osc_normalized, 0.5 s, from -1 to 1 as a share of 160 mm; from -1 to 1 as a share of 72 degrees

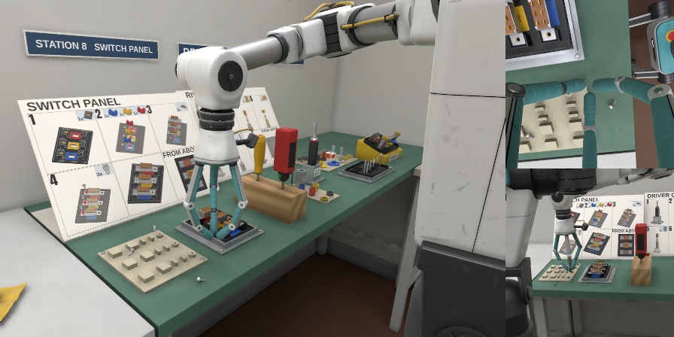R 405 -109 66, 3 -1 -100, -69 73 -3, 9, tips 0 -12 199, 9 5 198, -8 5 198. Camera 32 340 377, 52 -80 -30, -83 -55 4

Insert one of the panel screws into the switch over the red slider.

[-0.082, 0.302, -0.157, 0.003, 0.015, -0.269, 0.83, 0.000, 0.000, 0.000, 0.000, 0.000, 0.000, 0.000, 0.000, 0.000]
